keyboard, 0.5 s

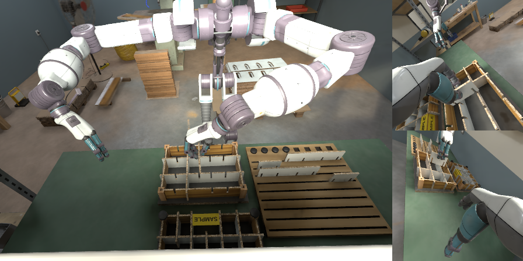R -457 586 512, 0 100 0, 75 0 -66, 119, tips 21 -14 152, 30 130 154, 6 130 155. L -23 596 470, -4 100 0, 100 4 0, 1, tips 21 -47 153, 30 -69 154, 6 -69 155. Base. Camera 772, -4 71 70, 100 6 0

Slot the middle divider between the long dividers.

L> a6 f6 w2 x1
